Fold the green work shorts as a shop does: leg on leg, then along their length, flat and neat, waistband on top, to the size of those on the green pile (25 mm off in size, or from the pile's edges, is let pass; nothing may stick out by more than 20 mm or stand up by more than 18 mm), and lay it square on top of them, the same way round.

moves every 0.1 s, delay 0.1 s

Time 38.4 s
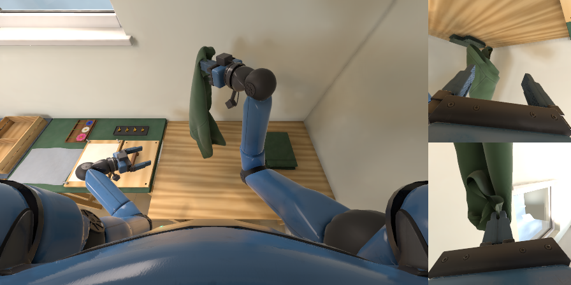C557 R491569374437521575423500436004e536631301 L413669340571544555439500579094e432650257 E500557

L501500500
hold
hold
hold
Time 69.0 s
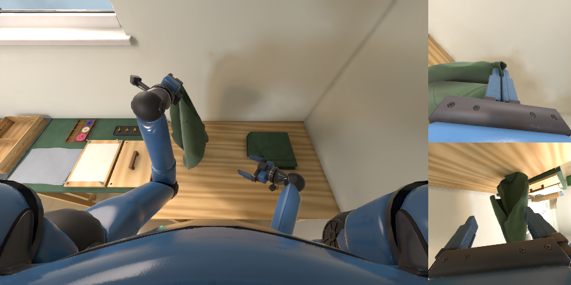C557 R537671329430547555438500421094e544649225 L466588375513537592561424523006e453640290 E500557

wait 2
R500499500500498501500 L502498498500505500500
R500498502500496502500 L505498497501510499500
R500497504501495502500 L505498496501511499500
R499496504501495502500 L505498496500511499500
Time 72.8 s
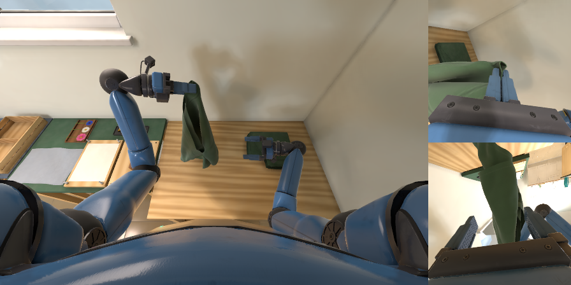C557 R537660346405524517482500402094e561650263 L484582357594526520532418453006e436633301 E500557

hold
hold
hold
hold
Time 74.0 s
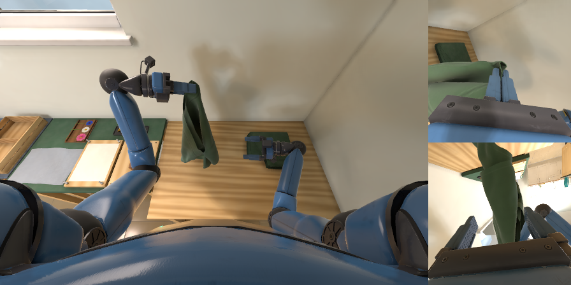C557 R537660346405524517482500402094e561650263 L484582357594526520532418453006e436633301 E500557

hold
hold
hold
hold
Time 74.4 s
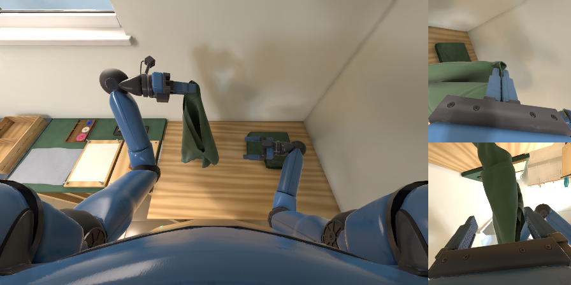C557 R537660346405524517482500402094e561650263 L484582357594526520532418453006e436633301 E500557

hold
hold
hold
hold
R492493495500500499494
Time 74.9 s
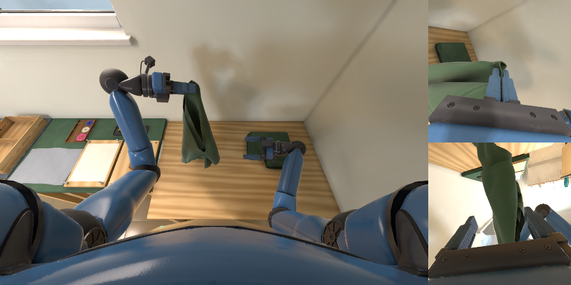C557 R537660346405524517482500402094e561650263 L484582357594526520532418453006e436633301 E500557

R484485490499501498488
R477479486499502498500
R473475483500503498482
R471473482500502498500
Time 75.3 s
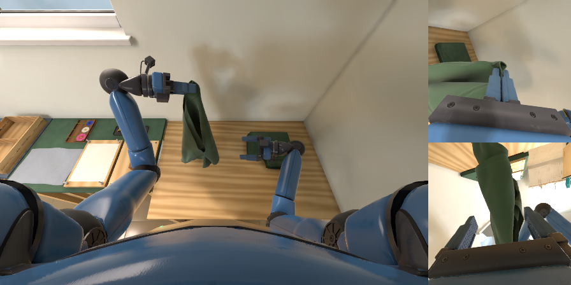C557 R529653342406527519480499402085e557651255 L484582357594526520532418453006e436633301 E500557

R471472483500502498492
R471474487500502499500
R472476490499502499497
R472478493
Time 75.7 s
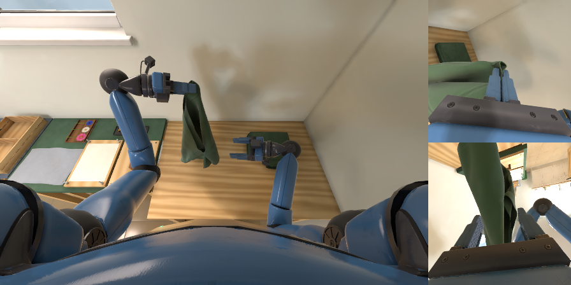C557 R517642336407530522477500403070e555652250 L484582357595526520532418453006e436633301 E500557

R472479494500500500497
R471480496
R471480497501500500497
R472482497
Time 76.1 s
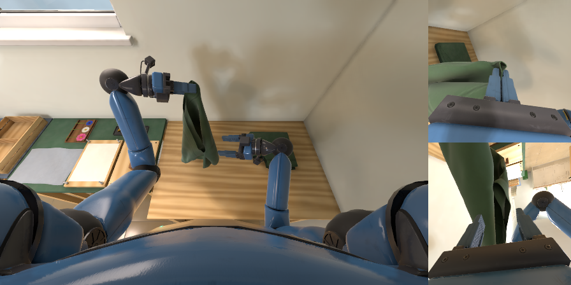C557 R503632333408531523476500403061e554652250 L484582357594526520532418453006e436633301 E500557

R474483497500500501497
R479486498
R484490499
R491494499
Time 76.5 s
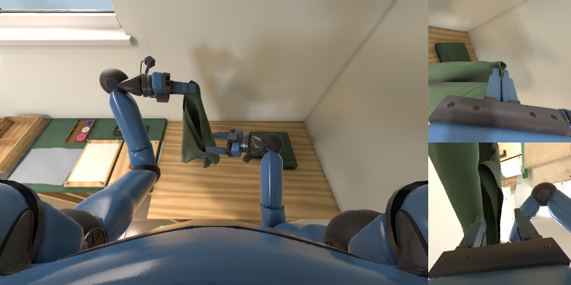C557 R492625332408531523476500403058e553652253 L484582357594526520532418453006e436633301 E500557

hold
hold
hold
hold
R494501501
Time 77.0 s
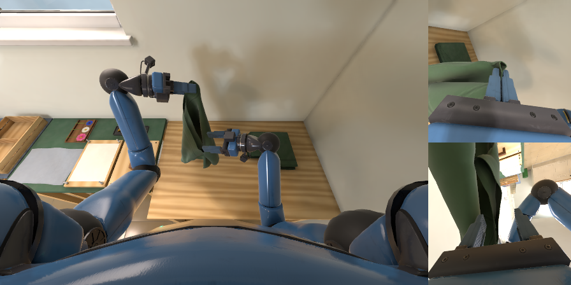C557 R491625332408531523476500403058e553652253 L484582357594526520532418453006e436633301 E500557

R487503503
R481504505
R478505505
R478506505
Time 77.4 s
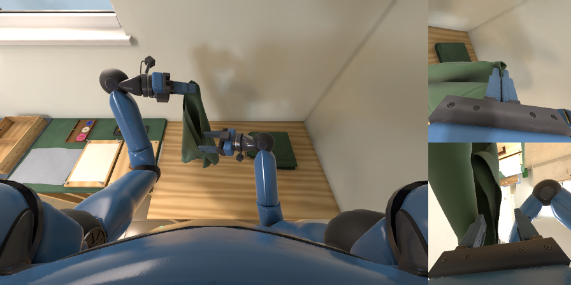C557 R485626334408531523476500403058e552651255 L484582357594526520533418453006e436633301 E500557

R480506505500500500503
R485506505
R490507504
R496509502
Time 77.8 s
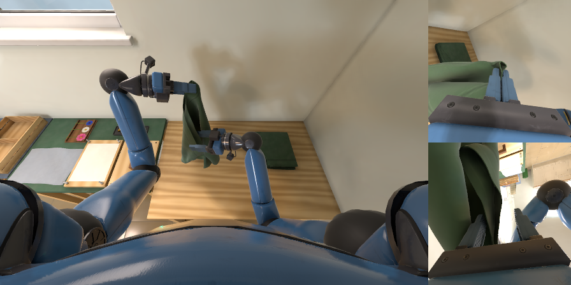C557 R477629336408531523476500403058e550651257 L484582357594526520532418453006e436633301 E500557

R500511502
R501513502
R501514501
R502516501
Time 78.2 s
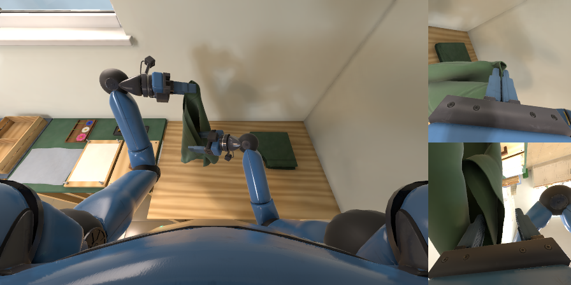C557 R476634338408531523476500403061e551651255 L484582357594526520532418453006e436633301 E500557

R502517502
R502517501
R502517501500500500503
R502515501
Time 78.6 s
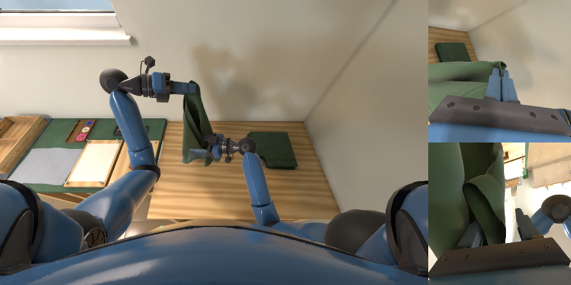C557 R477642338408531523476500403061e552652252 L484582357594526520532418453006e436633301 E500557

R501514500
R501512500
R501509500
R501504500
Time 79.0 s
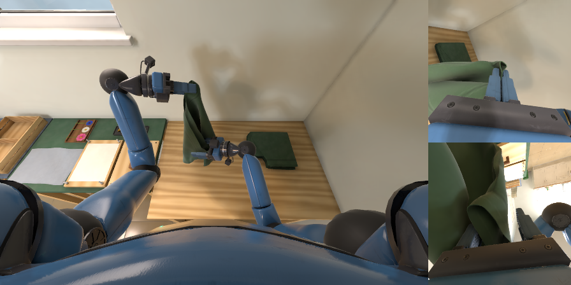C557 R477647339408530523476500403064e552652251 L484582357594526520532418453006e436633301 E500557

hold
hold
hold
hold
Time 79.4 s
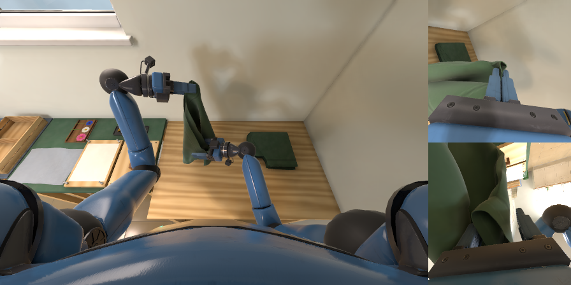C557 R478649339408530523476500403064e552652251 L484582357594526520532418453006e436633301 E500557

hold
R500499499
hold
hold
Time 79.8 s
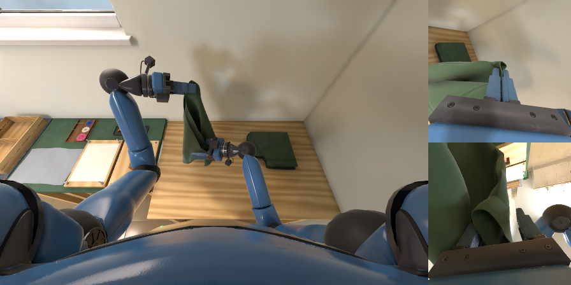C557 R478648339408531523476500403064e552652251 L484582357594526520532418453006e436633301 E500557

hold
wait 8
R501500500500500500487
R501500500500500500474
R502500499
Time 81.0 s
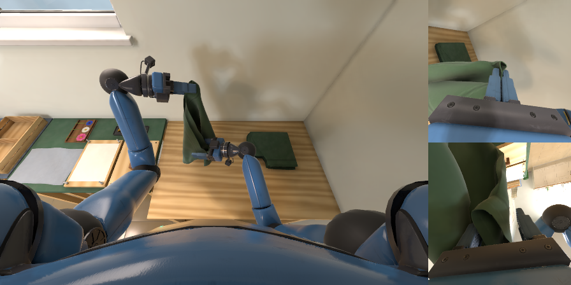C557 R478648339408531523476500403064e552652251 L484582357594526520532418453006e436633301 E500557

R502500499500500500471
R502500499
R502500499500500500490
R503500499500500500490
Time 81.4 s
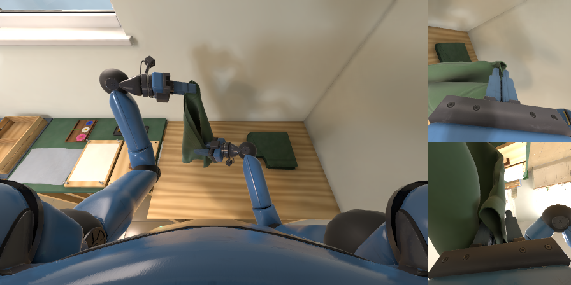C557 R479649338408531523476500403019e552652250 L484582357594526520532418453006e436633301 E500557

R502500499500500500497
hold
R500500500500500500494
R501500500500500500494
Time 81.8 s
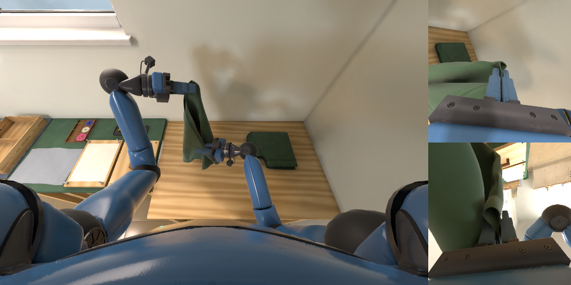C557 R479649338408531523476499403013e552652250 L484582357594526520532418453006e436633301 E500557

hold
hold
hold
hold
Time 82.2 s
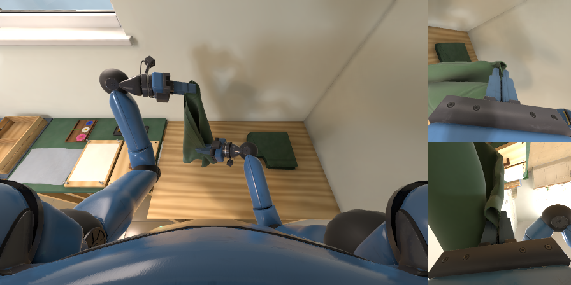C557 R480649338408531523476499403008e552652250 L484582357594526520532418453006e436633301 E500557

hold
hold
hold
hold
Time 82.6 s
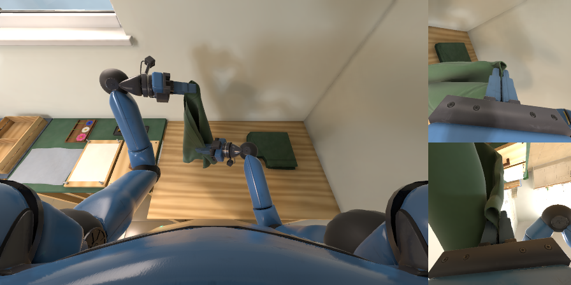C557 R480649338408531523476499403008e552652250 L484582357594526520532418453006e436633301 E500557

hold
hold
hold
hold
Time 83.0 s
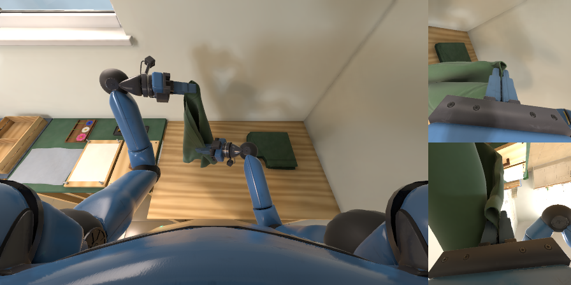C557 R480649338408531523476499403008e552652250 L484582357594526520532418453006e436633301 E500557

hold
hold
hold
hold
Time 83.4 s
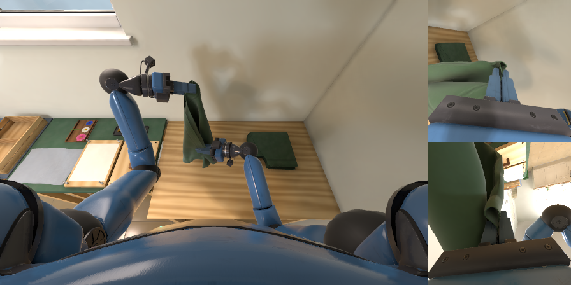C557 R480649338408531523476499403008e552652250 L484582357594526520532418453006e436633301 E500557

hold
hold
hold
hold
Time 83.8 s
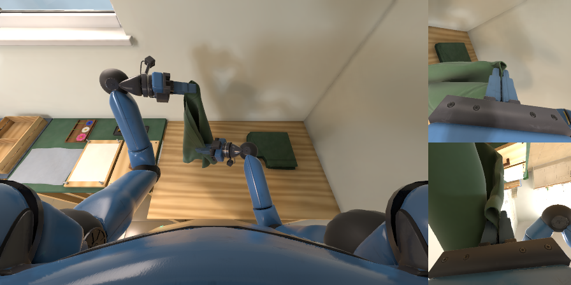C557 R480649338408531523476499403008e552652250 L484582357594526520532418453006e436633301 E500557

hold
hold
hold
hold
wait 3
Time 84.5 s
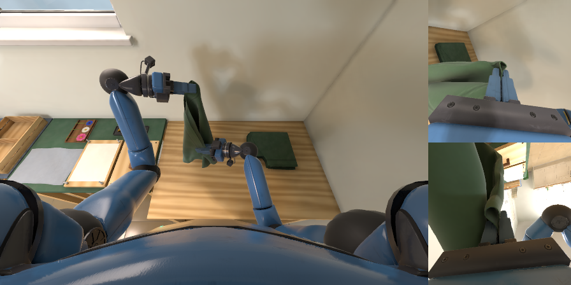C557 R480649338408531523476499403008e552652250 L484582357594526520532418453006e436633301 E500557

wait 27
R504498500504502497500 L498500501499495500500
R507496501507504494500 L496500503497491500500
R509494501508505494500 L495500503496489499500
R511493501508505494500 L494501503496489499500
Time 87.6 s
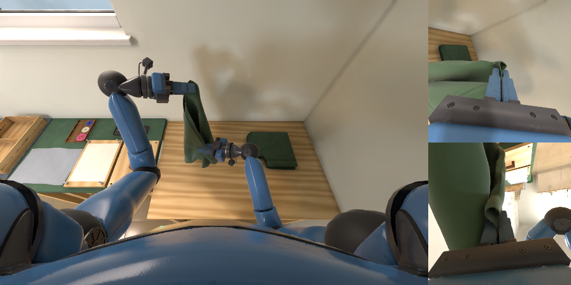C557 R482648339411534530471509405008e553652247 L482582358592527529537416460006e436634299 E500557

R512493502508506494500 L493501504496489500500
R513493503508506494500 L493501505496490500500
R514492503508505494500 L492501506496490499500
R515491503508505494500 L492501506496489499500
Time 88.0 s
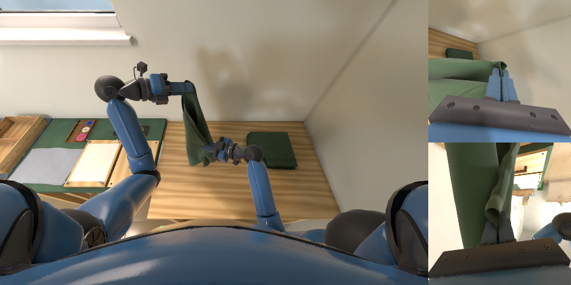C557 R487645340417538540466522409008e554652245 L480583360587528540542414470006e436635297 E500557

R516490503508505494500 L492502505496489500500
R516490502508505494500 L492502504497489500500
R516489502508505494500 L491501505496489500500
R516489503508505494500 L491501505496489500500
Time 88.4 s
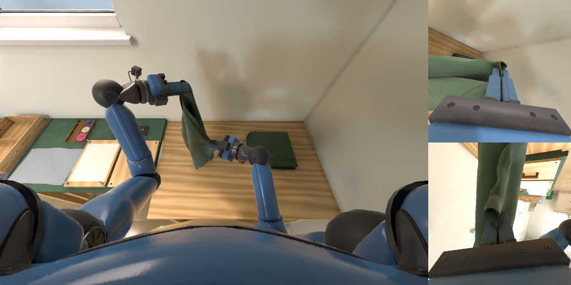C557 R494641341424540551462536415008e554652241 L476584363579530553545413482006e436637295 E500557

R516489503508505494500 L492502505496489500500
R516488504508506494500 L492503504496490500500
R516488504508506494500 L492502504496490500500
R516487504508505494500 L492502504496489499500
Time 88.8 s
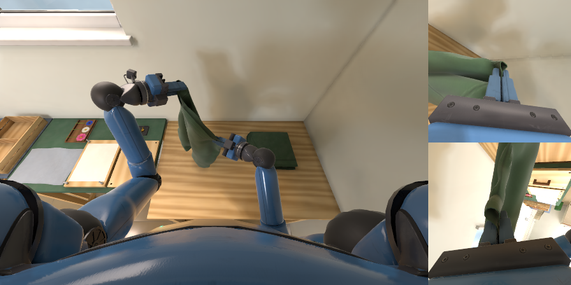C557 R502635343433539563459551424008e555652238 L472585365569535564547412497006e437637294 E500557

R515487504508505494500 L492503503496489499500
R514487504508505493500 L493503502496489500500
R514487504506505492500 L494502502497489499500
R514487505503505490500 L494503502497488497500
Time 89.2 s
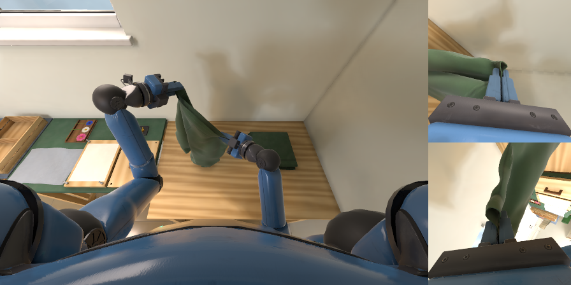C557 R509629345442539572460563434008e555652238 L469587367558538573546412510006e439638293 E500557

R514485508502504489500 L494503502497488497500
R515483511502504489500 L494504503496488497500
R515482513502505490500 L493505502496488497500
R515481513502505490500 L493506502497488497500
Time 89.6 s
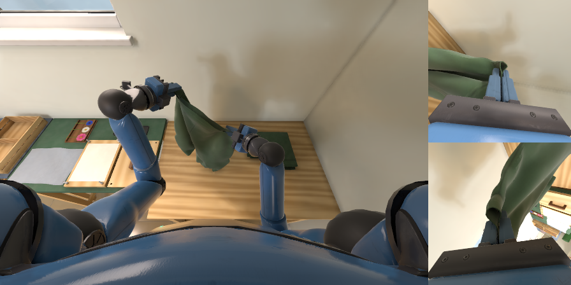C557 R514624349453545576466570437008e554652246 L466589368547539579539410521006e441639292 E500557

R515480514502504489500 L494506501497488496500
R516479515502504489500 L494506501497488496500
R516479516502504489500 L494506501497488497500
R515479516502504489500 L494506501496488497500
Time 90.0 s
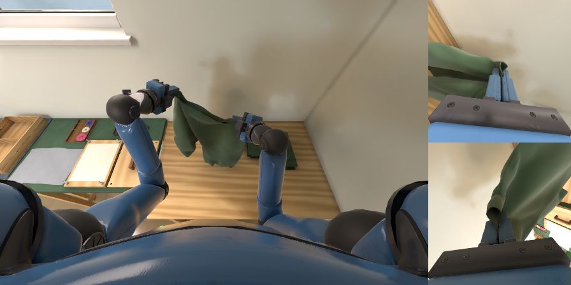C557 R522614357467550580476578442008e550650264 L463592369532541585529410532006e445641288 E500557

R514480516502505489500 L495506501496488497500
R513480515502505489500 L495506501497488497500
R513481514502504489500 L495506500497487497500
R513482513502504489500 L495505499497488496500
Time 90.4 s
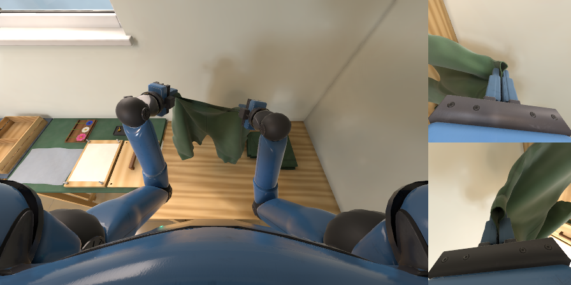C557 R527606363479552583484582445008e548647275 L461595369520544588519411541006e447642287 E500557

R512484512502505489500 L495504499496488496500
R511486511502505489500 L495504500496488497500
R510488509502504489500 L495503500497488497500
R509490507502504490500 L495503500497488497500
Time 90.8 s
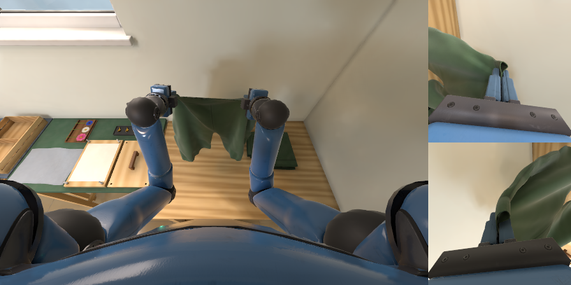C557 R532600368493552585495585448008e544642285 L459597369506548587506412548006e451642287 E500557

R506494503502503494500
L497500499
R503499499 L497499499500499500500
hold
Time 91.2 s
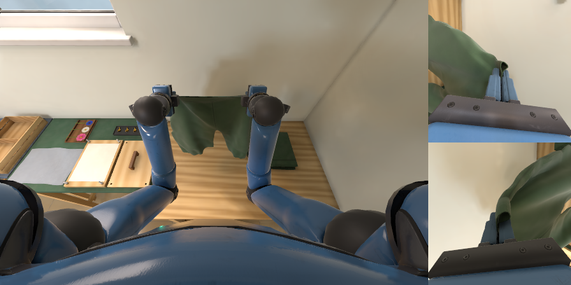C557 R533598370500550586500586450008e542641287 L459597369500550587500413550006e453641287 E500557

hold
hold
hold
L497500499
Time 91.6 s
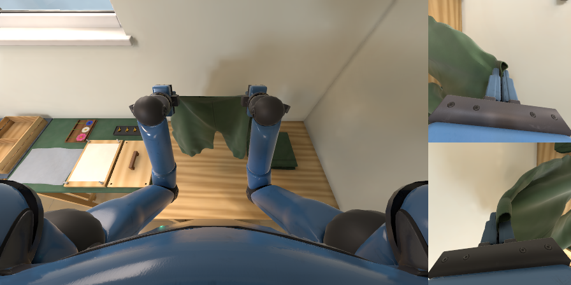C557 R533598370500550586500586450008e542641287 L459597370500550587500413550006e453641287 E500557

hold
hold
hold
hold
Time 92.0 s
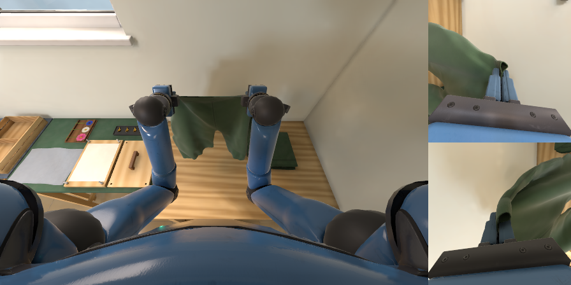C557 R533598370500550586500586450008e542641287 L459597369500550587500413550006e453641287 E500557

hold
hold
hold
hold
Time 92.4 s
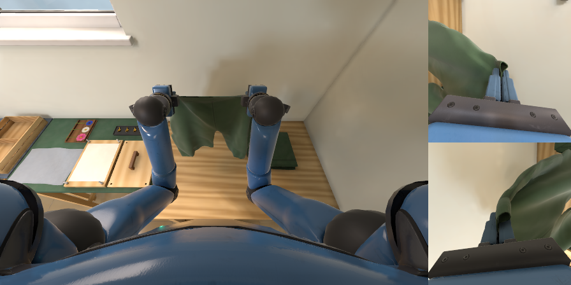C557 R533598370500550586500586450008e542641287 L459597369500550587500413550006e453641287 E500557

hold
hold
hold
hold
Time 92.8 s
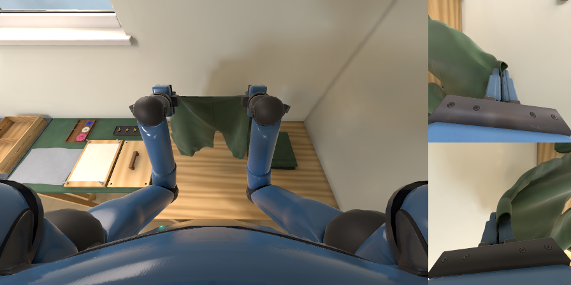C557 R533598370500550586500586450008e542641287 L459597369500550587500413550006e453641287 E500557

hold
hold
hold
hold
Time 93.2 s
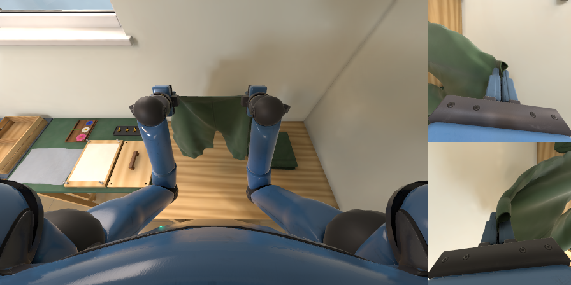C557 R533598370500550586500586450008e542641287 L459597369500550587500413550006e453641287 E500557

hold
hold
hold
hold
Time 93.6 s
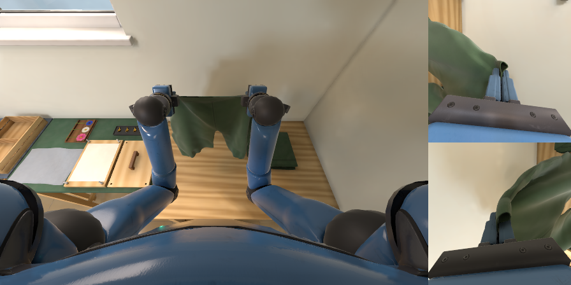C557 R533598370500550586500586450008e542641287 L459597369500550587500413550006e453641287 E500557

hold
hold
hold
hold
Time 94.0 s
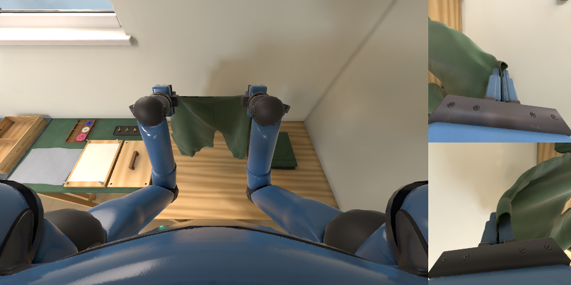C557 R533598370500550586500586450008e542641287 L459597369500550587500413550006e453641287 E500557

hold
hold
hold
hold
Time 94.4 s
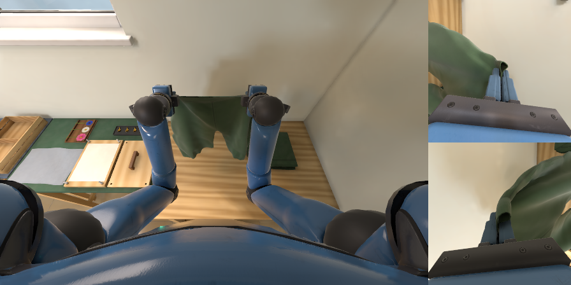C557 R533598370500550586500586450008e542641287 L459597369500550587500413550006e453641287 E500557

hold
hold
hold
hold
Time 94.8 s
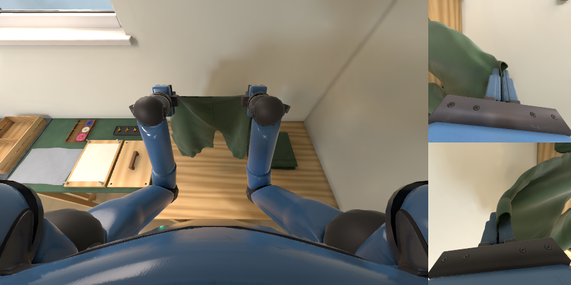C557 R533598370500550586500586450008e542641287 L459597369500550587500413550007e453641287 E500557

hold
hold
hold
hold
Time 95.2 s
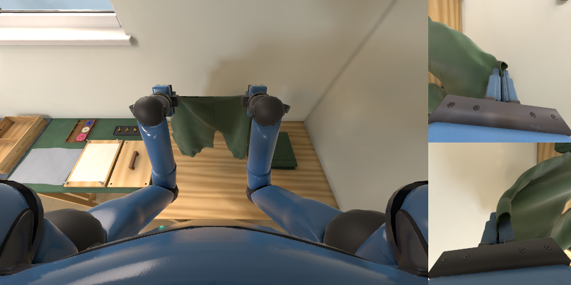C557 R533598370500550586500586450008e542641287 L459597369500550587500413550007e453641287 E500557

hold
hold
hold
hold
